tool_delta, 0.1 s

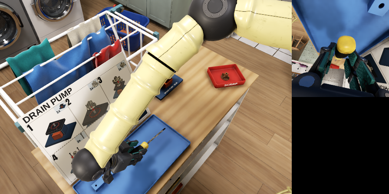R -34 739 352, 50 71 50, -70 -1 72, 32. Camera 817, 0 78 63, 100 0 0

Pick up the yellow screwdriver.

R464512481501512500468
